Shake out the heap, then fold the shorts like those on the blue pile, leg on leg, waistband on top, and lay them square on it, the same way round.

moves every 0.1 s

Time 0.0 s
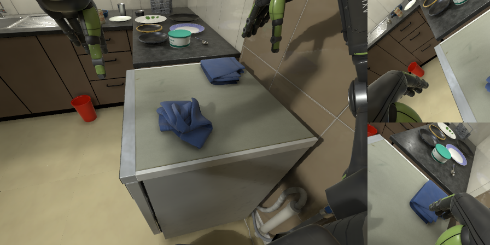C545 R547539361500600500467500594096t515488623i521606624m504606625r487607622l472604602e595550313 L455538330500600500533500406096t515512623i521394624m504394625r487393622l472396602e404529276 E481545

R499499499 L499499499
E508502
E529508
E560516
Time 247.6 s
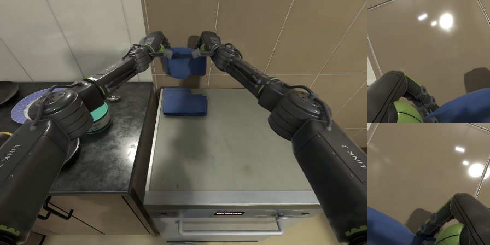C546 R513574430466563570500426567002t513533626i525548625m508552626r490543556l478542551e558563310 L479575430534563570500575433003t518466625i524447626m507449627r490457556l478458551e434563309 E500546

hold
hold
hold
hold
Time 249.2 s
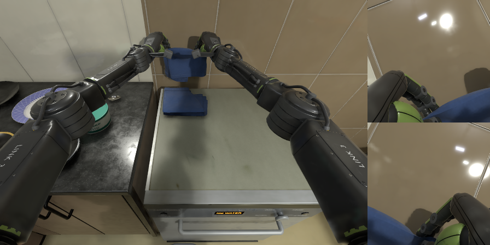C546 R513575430466563570500426567002t513533626i525548625m508552626r490543556l478542551e557563309 L479576430534563570500574433003t518466625i524447626m507449627r490457556l478458551e435563309 E500546

hold
hold
hold
hold
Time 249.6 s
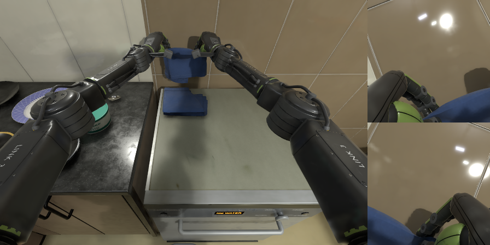C546 R513575430466563570500426567002t513533626i525548625m508552626r490543556l478542551e557563309 L479576430534563570500574433003t518466625i524447626m507449627r490457556l478458551e435563309 E500546

hold
hold
hold
hold
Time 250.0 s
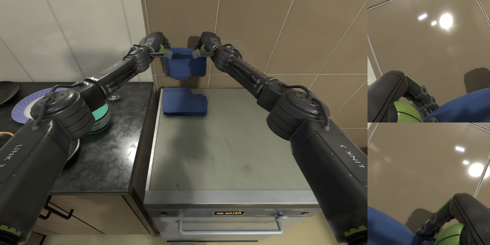C546 R513575430466563570500426567002t513533626i525548625m508552626r490543556l478542551e557563309 L479576430534563570500574433003t518466625i524447626m507449627r490457556l478458551e435563309 E500546

hold
hold
hold
hold
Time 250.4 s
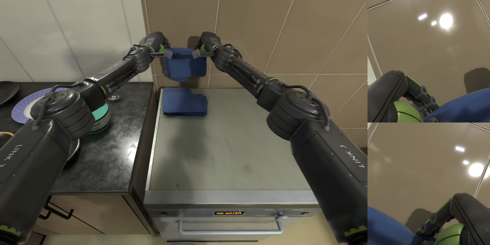C546 R513575430466563570500426567002t513533626i525548625m508552626r490543556l478542551e557563309 L479576430534563570500574433003t518466625i524447626m507449627r490457556l478458551e435563309 E500546

hold
hold
hold
hold
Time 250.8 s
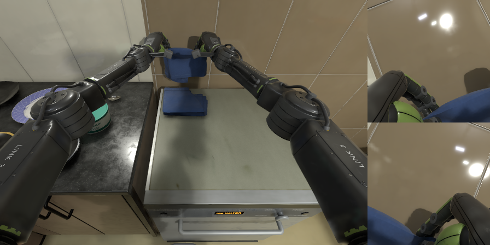C546 R513575430466563570500426567002t513533626i525548625m508552626r490543556l478542551e557563309 L479576430534563570500574433003t518466625i524447626m507449627r490457556l478458551e435563309 E500546

hold
hold
hold
hold
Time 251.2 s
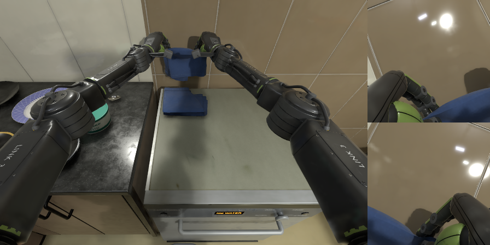C546 R513575430466563570500426567002t513533626i525548625m508552626r490543556l478542551e557563309 L479576430534563570500574433003t518466625i524447626m507449627r490457556l478458551e435563309 E500546

hold
hold
hold
hold
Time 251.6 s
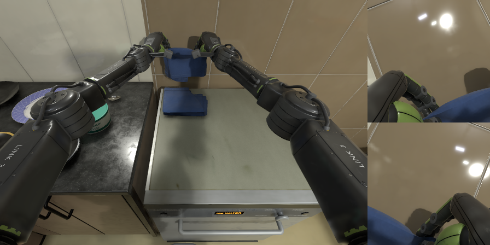C546 R513575430466563570500426567002t513533626i525548625m508552626r490543556l478542551e557563309 L479576430534563570500574433003t518466625i524447626m507449627r490457556l478458551e435563309 E500546

hold
hold
hold
hold
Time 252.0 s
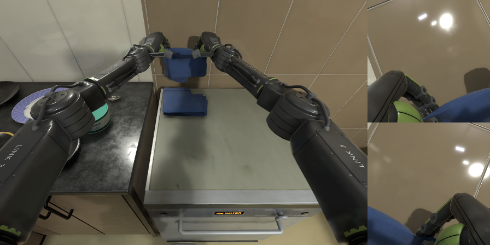C546 R513575430466563570500426567002t513533626i525548625m508552626r490543556l478542551e557563309 L479576430534563570500574433003t518466625i524447626m507449627r490457556l478458551e435563309 E500546

hold
R500501497 L500501497
R500505497 L500505498
R500509498 L500509498
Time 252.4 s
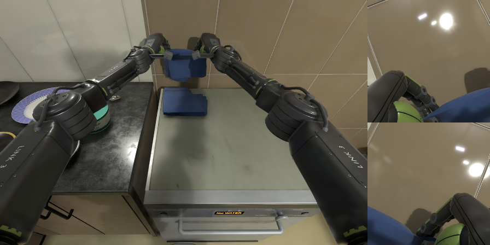C546 R513576431466563570500426567002t513533626i525548625m508552626r490543556l478542551e557564309 L479577430534563570500574433003t518466625i524447626m507449626r490457556l478458551e435564309 E500546

R501511498 L500511498
R501512498 L500512498
R501512498 L500512498
R500513497501500500500 L499512498
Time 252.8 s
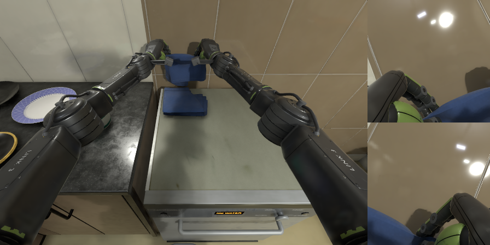C546 R513583431466563570500426567002t513533626i525548625m508552626r490543556l478542551e554567309 L479583431534563570500574433003t518466625i524447626m507449626r490457556l478458551e438568309 E500546

R500512497 L500511498
R500510497 L500509497
R500505497 L500506497
R500502496 L499502497
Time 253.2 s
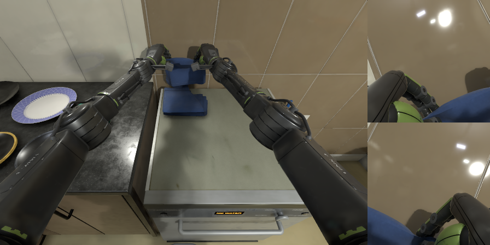C546 R513587432466563570500425567002t513533626i525548625m508552626r490543556l478542551e550570308 L479587431534563570500574433003t518466625i524447626m507449626r490457556l478458551e441571308 E500546

hold
R501498496 L500497496
hold
hold
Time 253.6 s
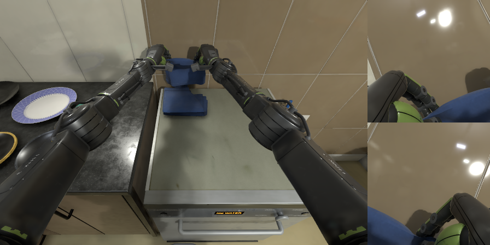C546 R513587432466563570500425567002t513533626i525548625m508552626r490543556l478542551e549571308 L479588431534563570500574433003t518466625i524447626m507449626r490457556l478458551e442571308 E500546

hold
hold
R501497495 L500497496
hold
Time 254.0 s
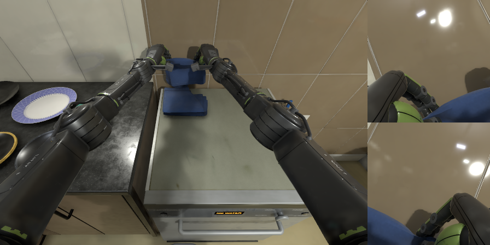C546 R513587431466563570500425567002t513533626i525548625m508552626r490543556l478542551e550571308 L479587431534563570500574433003t518466625i524447626m507449626r490457556l478458551e441571308 E500546

L500497496
hold
hold
hold
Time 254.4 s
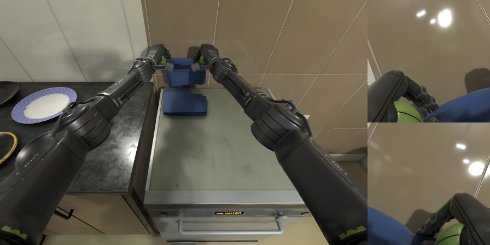C546 R513587431466563570500425567002t513533626i525548625m508552626r490543556l478542551e551571308 L479587431534563570500574433003t518466625i524447626m507449626r490457556l478458551e441571308 E500546

hold
hold
hold
hold
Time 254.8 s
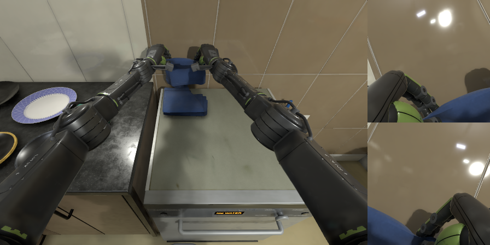C546 R513587431466563570500425567002t513533626i525548625m508552626r490543556l478542551e551571308 L479587431534563570500574433003t518466625i524447626m507449626r490457556l478458551e441571308 E500546

hold
hold
hold
hold
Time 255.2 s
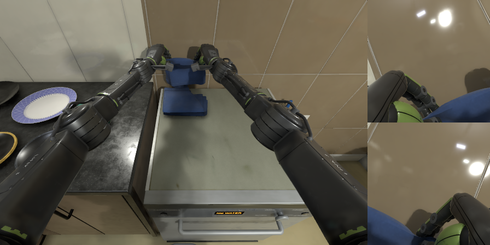C546 R513587431466563570500425567002t513533626i525548625m508552626r490543556l478542551e551571308 L479587431534563570500574433003t518466625i524447626m507449626r490457556l478458551e441571308 E500546

hold
hold
hold
hold
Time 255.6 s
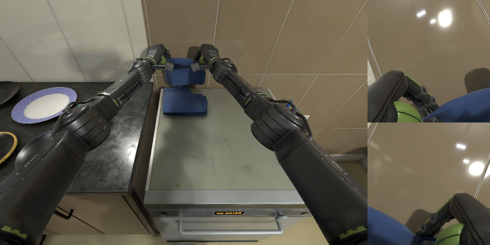C546 R513587431466563570500425567002t513533626i525548625m508552626r490543556l478542551e551571308 L479587431534563570500574433003t518466625i524447626m507449626r490457556l478458551e441571308 E500546

R501499495 L499499495
R501500493499500500500 L499500493
R501502491 L499501491
R501503489t503523493i497492497m498490495 L500503490499501500500
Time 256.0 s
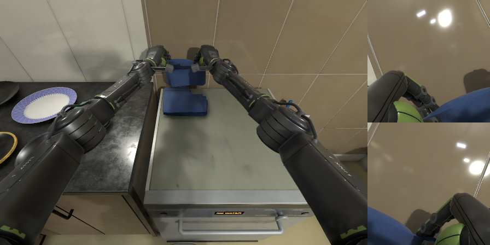C546 R513588429466563569500426567002t513533626i525548625m508552626r490543556l478542551e555573308 L479588429534563570500574433003t518466625i524447626m507449626r490457556l478458551e437573307 E500546

R501505488499500500500t503521493i497493497 L500505488
R500506487t503523493i496492497 L500505487499500500500
R500508485498499500500t503525491i496491496m498488494 L500508485498500500500
R501509483t503521494i497492497m499490496 L500509484498500500500
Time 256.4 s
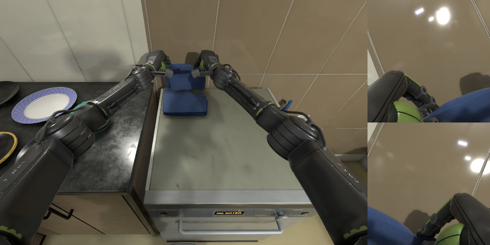C546 R513591425466565568500427569002t513533626i524547625m507552626r490543556l478542551e562578306 L479591425534565568500573431003t518466625i524447626m507449626r490457556l478458551e430577306 E500546

R501509483498500500500t504524492i497492497m499489495 L500510483498500499500
R500511483498500500500t504523493i497494498 L500510483498500500500
R500510484498500500500t504525492i497492497m498489494 L500510484498500500500e488504496
R500511485497500500500t504528490i497491496m498487493 L500510485497500500500e489502496
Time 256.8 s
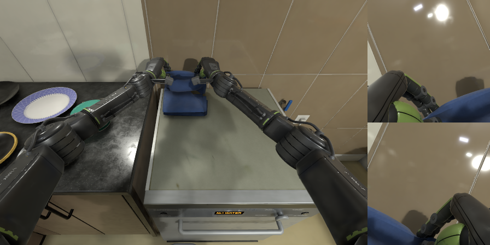C546 R513596418466567566500430571002t513533626i524547625m507552627r490543556l478542551e569584303 L479597418534567566500570429003t518466625i524447626m507449626r490457556l478458551e423581303 E500546

R500510485497500500500t504525492i497492497m498489495 L499510485497500500500e490503496
R500511485497500500500t503522493i497493497m498490495 L500511485497501500500
R500511485497500500500e510501497 L500512485496500500500
R500512485496499500500e510501497 L500511485496500500500
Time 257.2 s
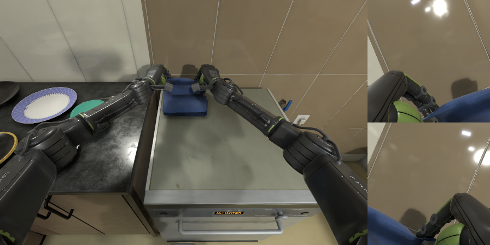C546 R513602412466570563500433574001t513533626i524546624m507552627r490543556l478542551e574586301 L479602412534570563501566425003t518466625i524447626m507449626r490457556l478458551e418582301 E500546

R501510486496499500500t504524492e508503496 L500511486497500500500
R500511485496500500500t503522493e507505495 L500511486497500500500
R500511485497500500500e507504496 L499511485496500500500
R500512485497500500500e507505495 L500511485496500500500
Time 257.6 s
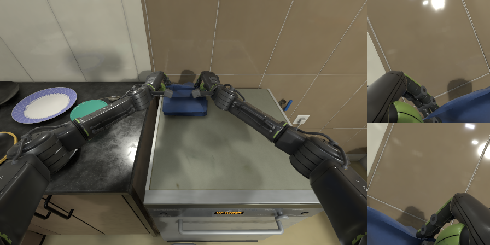C546 R513607406465573559500437578001t513533626i524546624m507552627r490543556l478542551e578588298 L479608406534573559500563422003t518466625i524447626m507449626r490457556l478458551e414584299 E500546

R500510485496500500500t504525492i497493497m498489494e506504496 L500510486496500500500
R501510485496500500500t503522493i497494498m499490495 L500510485496500500500
R500511485496500500500t504524493m499489495 L500510485496501500500
R500510485496500500500t504522493m500490495 L500510485496500500500
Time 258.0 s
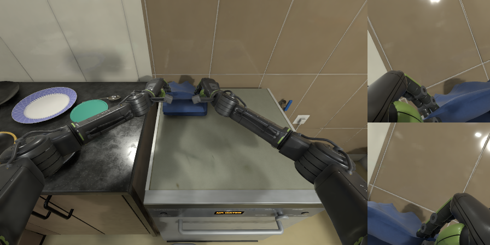C546 R513612400466576555500442581002t513533626i524548625m507552627r490543556l478542551e581591296 L479613400534577555500558419003t518466625i524447625m507449626r490457556l478458551e411585297 E500546

R500509486496499499500 L500509486496500500500
R501508488496499499500 L500507487497500500500
R500506490497500500500 L499506490497500500500
R500505491 L500505492
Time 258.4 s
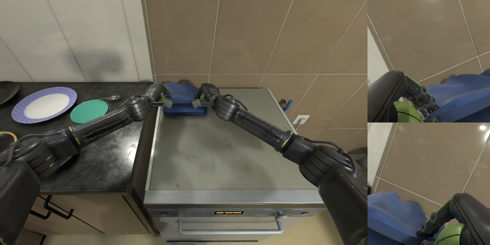C546 R513616396466579551500446584002t514534626i524548625m508552627r490543556l478542551e583592295 L479616395534579551500554416003t518466625i524447625m507449626r490457556l478458551e409586295 E500546

R500503493498500500500m497490495 L500503493498500500500
R500501495 L500502494
hold
hold
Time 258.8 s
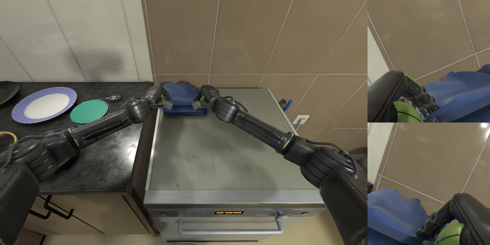C546 R513617394466580550500447585002t513534626i524548625m506552627r490543556l478542551e584592294 L479617394534580550501553415003t518466625i523447625m507449626r490457556l478458551e408587295 E500546

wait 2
R501499499
R500499501 L500499500
R500500501 L500500501
hold
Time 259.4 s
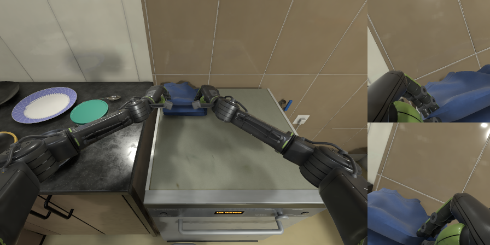C546 R513617395466580550499447585002t513534626i524548625m506552627r490543556l478542551e584592294 L479618394534580550500553415003t518466625i523447625m507449626r490457556l478458551e408587295 E500546

Lm498516491
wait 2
R500500497499500500500 L500500496499500500500
R501502494497500500500 L501502494497500500500
R501503492497500500500 L501502492497500500500
